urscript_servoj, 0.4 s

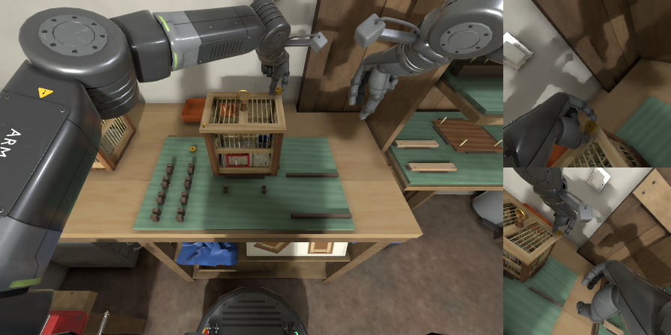R joints 123 58 -102 118 -101 77 -119, 459 -231 1128, 0 0 -100, 100 0 0, 30, tips 15 24 125, 24 69 125, 6 69 125, -10 40 66, -21 39 60. L joints 106 -1 -108 54 85 -54 47, 643 -77 1059, 4 -2 -100, -96 26 -5, 2, tips 1 -34 124, 30 -58 126, 7 -44 69, -10 -42 61, -22 -40 56. Torso joints 311. Base. Head 0 50. Camera 82 -2 1396, 62 0 -79, 0 -100 0
servoj([2.1463, 1.0145, -1.7765, 2.0555, -1.7606, 1.3408, -2.0734]) # right
rq_move(175) # right
set_thumb([0.015, 0.024, 0.125]) # right
set_index([0.024, 0.069, 0.125]) # right
set_middle([0.006, 0.069, 0.125]) # right
set_ring([-0.010, 0.040, 0.066]) # right
set_little([-0.021, 0.039, 0.060]) # right
servoj([1.8571, -0.0187, -1.8775, 0.9445, 1.4841, -0.9433, 0.8230]) # left
rq_move(249) # left
set_thumb([0.001, -0.034, 0.124]) # left
set_index([0.030, -0.058, 0.126]) # left
set_middle([0.007, -0.044, 0.069]) # left
set_ring([-0.010, -0.042, 0.061]) # left
set_little([-0.022, -0.040, 0.056]) # left
set_torso([0.311])
set_base([0.000, 0.000, 0.0000])
set_head([0.0013, 0.8740])

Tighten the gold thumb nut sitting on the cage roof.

servoj([2.1469, 1.0156, -1.7762, 2.0568, -1.7603, 1.3413, -2.0732]) # right
set_middle([0.006, 0.070, 0.125]) # right
servoj([1.8572, -0.0182, -1.8778, 0.9465, 1.4832, -0.9424, 0.8242]) # left
rq_move(211) # left
set_thumb([0.015, -0.025, 0.124]) # left
set_index([0.017, -0.068, 0.126]) # left
set_middle([0.007, -0.045, 0.069]) # left
set_little([-0.021, -0.040, 0.055]) # left
set_base([0.000, 0.000, -0.0001])
